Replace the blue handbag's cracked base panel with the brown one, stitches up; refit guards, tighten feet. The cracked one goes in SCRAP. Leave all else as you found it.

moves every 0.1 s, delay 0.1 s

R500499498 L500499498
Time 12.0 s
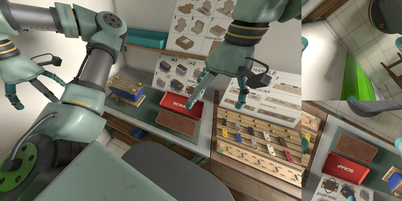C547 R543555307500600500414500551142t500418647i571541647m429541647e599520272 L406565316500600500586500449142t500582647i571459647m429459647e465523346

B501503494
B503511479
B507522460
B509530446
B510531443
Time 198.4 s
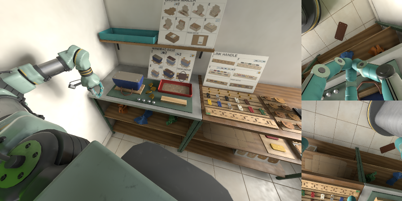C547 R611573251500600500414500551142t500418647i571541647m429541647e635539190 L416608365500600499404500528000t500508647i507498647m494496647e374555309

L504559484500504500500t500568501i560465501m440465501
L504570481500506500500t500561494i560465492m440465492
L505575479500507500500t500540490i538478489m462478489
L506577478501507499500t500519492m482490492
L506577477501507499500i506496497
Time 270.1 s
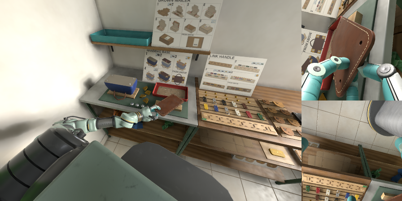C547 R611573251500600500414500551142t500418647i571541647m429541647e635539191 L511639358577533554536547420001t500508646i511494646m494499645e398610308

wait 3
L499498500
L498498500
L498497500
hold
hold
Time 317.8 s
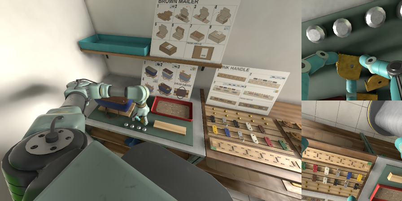C547 R611573251500600500414500551142t500418647i571541647m429541647e635539190 L484646345499600500400499502042t500523647i528484646m472484646e414579341

Lm512508496
Li489507497
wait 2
L499488499
L499474500
L499454500
L500438500500498500500
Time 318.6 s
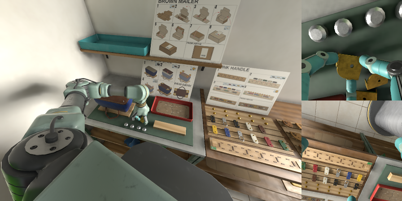C547 R611573251500600500414500551142t500418647i571541647m429541647e634539190 L484644345500600500400500502042t500523647i528483646m473484646e414578341

L500425500499493502500
L499419502498487505500
L492422514497483507500i490508496m511508496
L483431528497481508500
L472451547497481509500
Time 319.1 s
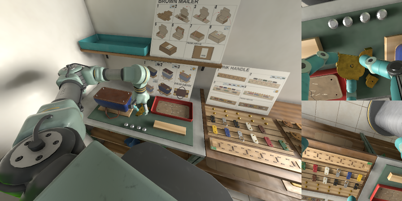C547 R611573251500600500414500551142t500418647i571541647m429541647e634539190 L483617346496600499400496491042t500523647i528484646m473484646e415561345

L464472561497481509500e497482499
L459488568497481509500e500495500
L459497569498482508500e505500502
L464502559499484507500
L472506546500488506500
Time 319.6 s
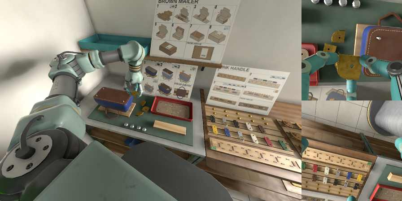C547 R611573251500600500414500551142t500418647i571541647m429541647e635539190 L471605369486599492407484466042t500523647i528484646m473484646e414552345

L482505528501492505500
hold
hold
L499499500
hold
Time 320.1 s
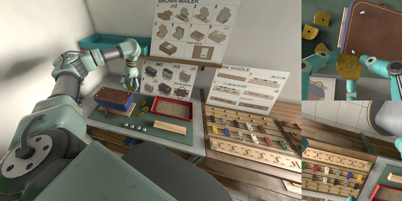C547 R611573251500600500414500551142t500418647i571541647m429541647e634539190 L463606381481598490413479456042t500523647i528484646m473484646e417552346

Li490508496m511509496
hold
hold
L500499499
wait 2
L496503495499500501500
L493509491498499502500
L492515489497499503500
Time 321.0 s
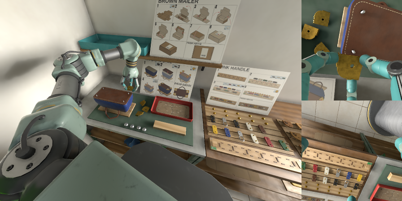C547 R611573251500600500414500551142t500418647i571541647m429541647e634539190 L463607380480597489413478456042t500523647i528484646m473484646e416553346

L493518491
L496516494
L498513497
L499509498i491509496m510509496
L499507499
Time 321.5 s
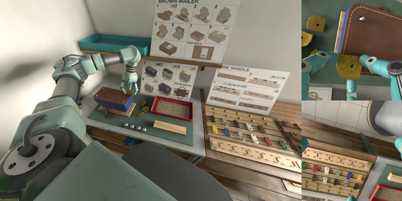C547 R611573251500600500414500551142t500418647i571541647m429541647e634539190 L461613378478597487414475456042t500523647i528484646m473484646e415555345

L500504499
hold
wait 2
Lt500491496i493506497m508506497
L499499499t500497499i498502499m503502499
Lt500501500i501500500m499500500
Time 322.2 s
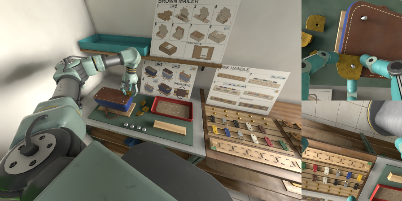C547 R611573251500600500414500551142t500418647i571541647m429541647e634539190 L461615378479597487414475456042t500524647i528485646m472485646e416557345

Lt500502500i502499500m498499500
Lt500504500i503498500m497498500
Lt500505500i504498500m496498500
Lt500514499i505496500m495497500
Lt500511499i502498500m498498500
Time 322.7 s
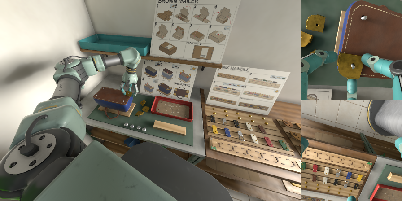C547 R611573251500600500414500551142t500418647i571541647m429541647e634539190 L461615378478597487414475456049t500528647i531483646m469483646e415557345

Lt500506500i499500501m500499501
Lm501500500
Lt500499500
L500497499i499500500
L500493499t500501500i501499500m499499500
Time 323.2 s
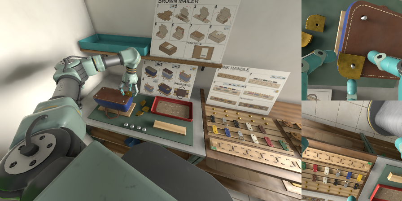C547 R611573251500600500414500551142t500418647i571541647m429541647e634539190 L461615378479597487414475456058t500537647i532482647m468482646e415557345

L500483498
L502474496500499500500
L512470484503493498500t500501500i501499500
L524473470506487497500
L537486456508480494500
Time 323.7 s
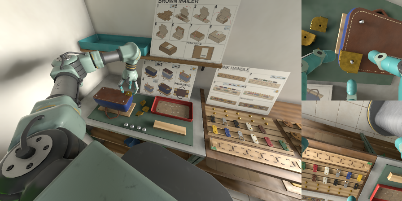C547 R611573251500600500414500551142t500418647i571541647m429541647e634539190 L464607375481597489416477451061t500539647i533481647m467481646e415551345

L542503449509477493500
L535529457509474491500
L523553470509474490500e491533495
L511568485508475490500
L503572493506478491500
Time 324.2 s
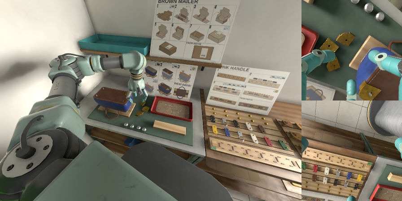C547 R611573251500600500414500551142t500418647i571541647m429541647e634539190 L476616361492600496433492426061t500539647i533481647m467481646e413553345

L500563497504485493500
L499551498
L499532499
hold
hold
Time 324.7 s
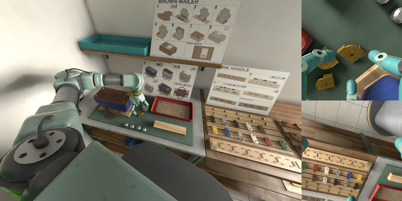C547 R611573251500600500414500551142t500418647i571541647m429541647e635539190 L477638360500600499446499416061t500539647i533481647m467481646e410567342

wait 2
L499499499
hold
L499503499500501500500
L499510499500502500500
L499517499500503500500
L500520499
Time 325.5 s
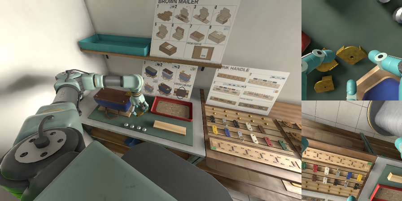C547 R611573251500600500414500551142t500418647i571541647m429541647e634539190 L477640360500600499445499416061t500539647i533481647m467481646e410568341

L500517500t500495500i495503500m504502500
L500512499
L500506499t500495500m504502500
Lt500495500i495503500m504503500
L499501499t500495500i495503500m504503500
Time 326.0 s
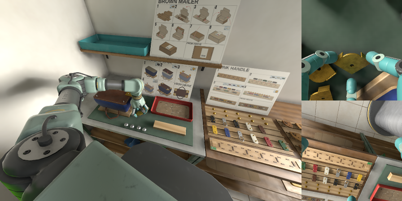C547 R611573251500600500414500551142t500418647i571541647m429541647e634539190 L477646360500600499444499417052t500534647i529483647m470483646e411572341

Lt500495500i495503500m504502500
Lt500501500i500500499m504502500
Lm504502500
Lt500501500m505503500
hold
Lm505503500
Li500499500m505503499
Lm506503499
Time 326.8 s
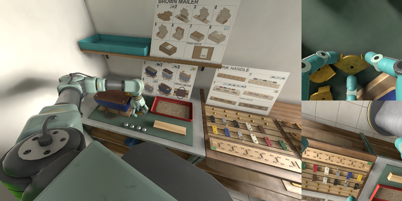C547 R611573251500600500414500551142t500418647i571541647m429541647e634539190 L477646360500600500444500417046t500533647i529483646m477487647e411572341

Lm506503499
Lt500496498i497502499m504502498
Lt500492498i492505498m509505497
Lt500489497i487507496m514508494
Lt500489497
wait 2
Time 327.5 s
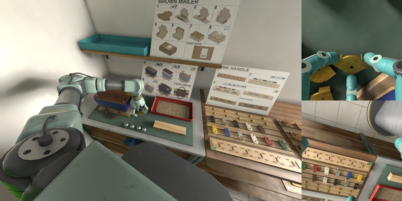C547 R611573251500600500414500551142t500418647i571541647m429541647e634539190 L477646360500600500444500417043t500531647i527484646m477486647e411572341

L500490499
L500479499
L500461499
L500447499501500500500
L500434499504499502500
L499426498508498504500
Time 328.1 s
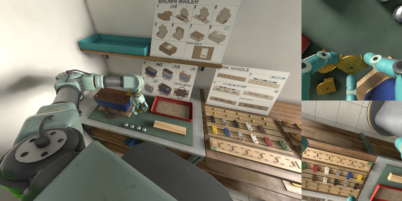C547 R611573251500600500414500551142t500418647i571541647m429541647e634539190 L477638360500600500444500417043t500530647i527484646m477486647e410567341

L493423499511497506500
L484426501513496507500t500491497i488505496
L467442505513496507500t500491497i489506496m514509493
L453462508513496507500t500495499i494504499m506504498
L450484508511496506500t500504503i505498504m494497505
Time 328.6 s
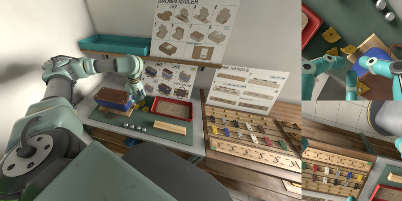C547 R611573251500600500414500551142t500418647i571541647m429541647e634539190 L473610361493599514447508416019t500521643i516490642m490494642e407553341

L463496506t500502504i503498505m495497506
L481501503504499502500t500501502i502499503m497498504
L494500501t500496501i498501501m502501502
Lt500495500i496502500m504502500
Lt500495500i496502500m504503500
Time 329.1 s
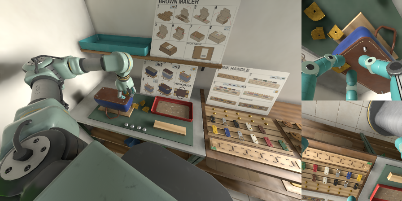C547 R611573251500600500414500551142t500418647i571541647m429541647e635539190 L460606364488597523449514415021t500521646i518490647m487493647e399551336

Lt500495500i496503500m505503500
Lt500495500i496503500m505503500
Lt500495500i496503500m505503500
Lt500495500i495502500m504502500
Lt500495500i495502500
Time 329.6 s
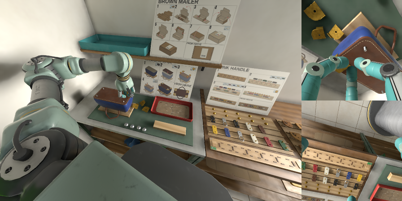C547 R611573251500600500414500551142t500418647i571541647m429541647e635539190 L460606364488596523449514415006t500513647i512493647m494497647e399551336

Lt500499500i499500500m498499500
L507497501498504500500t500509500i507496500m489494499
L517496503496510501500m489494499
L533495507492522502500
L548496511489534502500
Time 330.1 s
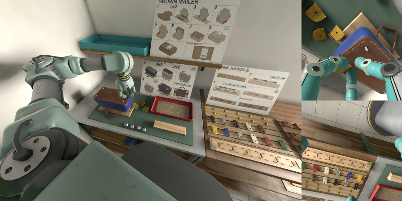C547 R611573251500600500414500551142t500418647i571541647m429541647e635539190 L462605364488597522446512417015t500517647i514492647m488493646e400551337

L559502514486545502500
L565511515484552500500
L555530512484556498500
L538550509484558496500
L518565504486555495500
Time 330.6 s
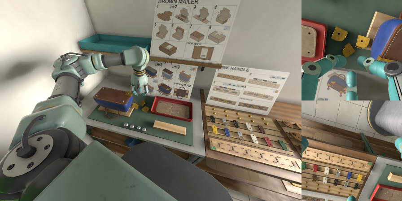C547 R611573251500600500414500551142t500418647i571541647m429541647e634539190 L483608369495600509409499458022t500519647i516490647m484491647e418555346

L505570502488549494500
L499564500492536494500
L499554500
L499537499
hold
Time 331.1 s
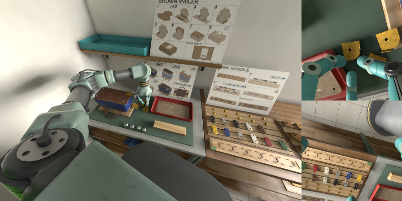C547 R611573251500600500414500551142t500418647i571541647m429541647e635539190 L488633370502600493402503517022t500519647i516490647m484491647e422573346

L499507499501501500500
hold
hold
hold
L500504498e503507499
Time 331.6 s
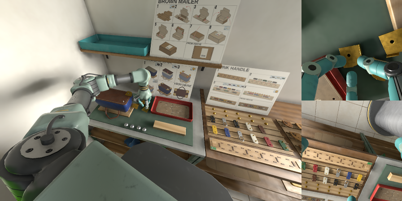C547 R611573251500600500414500551142t500418647i571541647m429541647e634539190 L488639370502600493402504520022t500519647i516490647m484491647e422576345

L501509497
L501512496
L500512497
L500509498
L499506499500501500500
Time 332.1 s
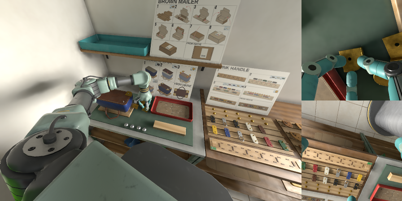C547 R611573251500600500414500551142t500418647i571541647m429541647e634539190 L489642369502600493402504520022t500519647i516490647m484491647e423579344

hold
L499501499
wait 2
L500499499
hold
L500497499t500501500
L499496499t500504500i503498500m497498500
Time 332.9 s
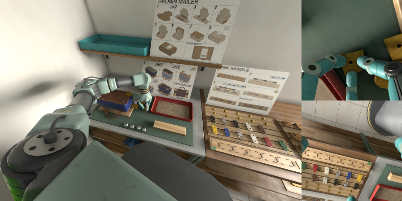C547 R611573251500600500414500551142t500418647i571541647m429541647e634540190 L489644369502600493402503521022t500519647i516490647m484491647e423580344

L499494499t500514499i510494499m489494500
L499493499501500500500t500519500i517491500m483490500
L500492497504500501500i514492500m486492500
L501492495507500502500
hold
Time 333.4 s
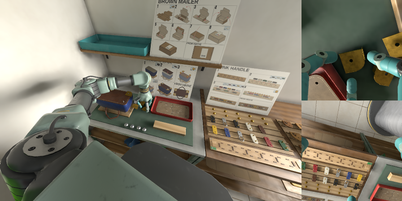C547 R611573251500600500414500551142t500418647i571541647m429541647e634539190 L489642368502600495402503521058t500538647i531482647m468482647e423579344

hold
hold
hold
L499504500
L499510501
L499514501
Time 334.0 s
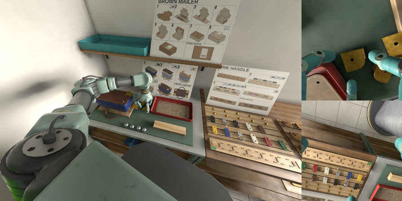C547 R611573251500600500414500551142t500418647i571541647m429541647e634540190 L489641368500600500402500521061t500539647i533481647m467481647e422579344

L499514500501501500500
L499510500501501500500
L499506499
hold
hold
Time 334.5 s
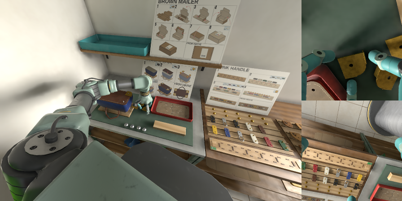C547 R611573251500600500414500551142t500418647i571541647m429541647e634539190 L489646368500600500402500522061t500539647i533481647m467481647e423581343

hold
Lt500496500i496502500m504502500
Lt500495500i495503500
Lt500495500m504503500
Lt500495500i495503500m504503500
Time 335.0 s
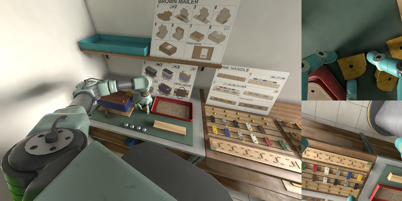C547 R611573251500600500414500551142t500418647i571541647m429541647e634539190 L489647368500600500402500522054t500535647i530483647m470482647e423582343

Lt500495500i495503500m504502500
Lt500499500i499500500m502500500
Lt500497499i495503498m505502499
Lt500493498i491506497m509505497
Lt500492497i489507496m510506496
hold
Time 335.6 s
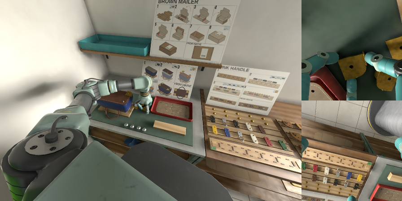C547 R611573251500600500414500551142t500418647i571541647m429541647e634539190 L489647368500600500402500522048t500532647i528484647m472484647e422582343

hold
L500490499
L500481499
L500467500
L499457499
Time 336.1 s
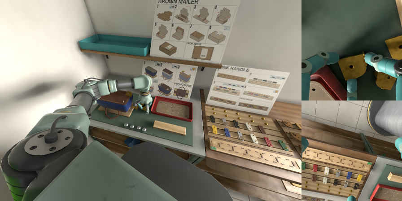C547 R611573251500600500414500551142t500418647i571541647m429541647e634539190 L489645368500600500402500522047t500532646i528484647m472484646e422581344

L499446500500499500500
L499440499499499500500
L499437500498498499500
L497437500498498499500
L489440503498497499500
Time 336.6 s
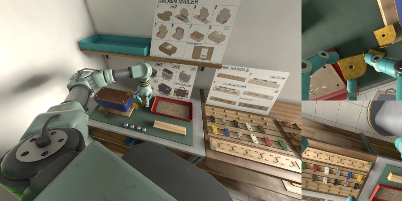C547 R611573251500600500414500551142t500418647i571541647m429541647e634540190 L489625368501600500402501521047t500532646i528484647m472484646e421569346

L478445507498497499500
L463459512498496499500
L452473516498496499500
L444487519498496499500
L441494521498496499500
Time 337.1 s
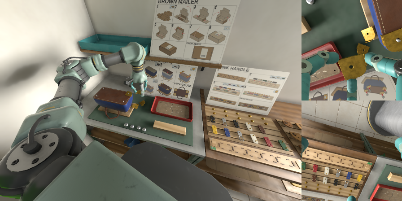C547 R611573251500600500414500551142t500418647i571541647m429541647e634540190 L478606372502600497401503516047t500532646i528484647m472484646e412557343

L440498521498497499500
L440499521498497500500
L440499520498497500500
L440499520498497500500
L440498520498496499500
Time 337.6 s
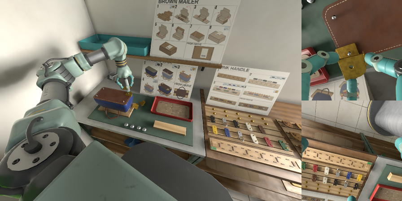C547 R611573251500600500414500551142t500418647i571541647m429541647e635540190 L457605380503600494401504512047t500532646i528484647m472484646e402557338

L440498520
L440499520498496500500
L440499520499497500500
L441499520498496500500
L443499519499497499500
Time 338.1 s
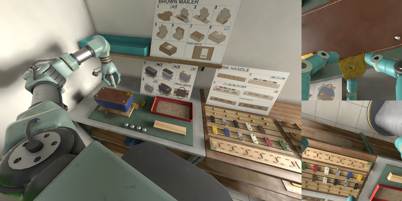C547 R611573251500600500414500551142t500418647i571541647m429541647e635540190 L434605389505599491400506507047t500532646i528484647m472484646e396557333

L452505516499497499500
L462510512499498500500
L477510506
L489506502
Li489505496
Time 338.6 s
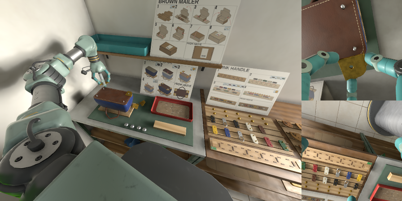C547 R611573251500600500414500551142t500418647i571541647m429541647e635540190 L416608395506599489400507503047t500532646i528484647m472484646e396557333

L500499499
hold
hold
L499500493
L497502487501500501500
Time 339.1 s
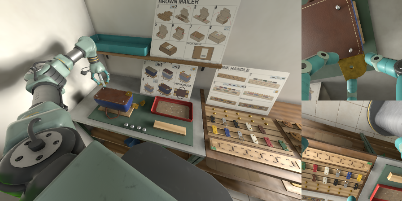C547 R611573251500600500414500551142t500418647i571541647m429541647e635540190 L415609396506599489400506503047t500532646i527484646m472485646e396558333

L495507484
L496511485502501501500
L497512490
L499511495
L500509498500500500500
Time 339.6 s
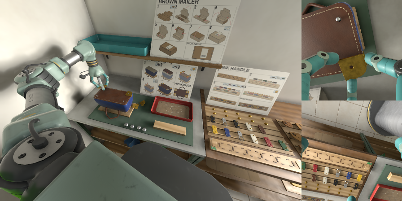C547 R611573251500600500414500551142t500418647i571541647m429541647e635540190 L413612391505599491400505504047t500532646i527484646m472485646e391558329

L501507499
L501504499
hold
Li490507496m509503498
hold
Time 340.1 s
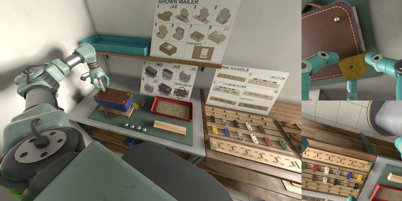C547 R611573251500600500414500551142t500418647i571541647m429541647e635540190 L413615392505599491400505504047t500532646i527484646m472485646e391559329

hold
L500499499
L500497499
hold
hold
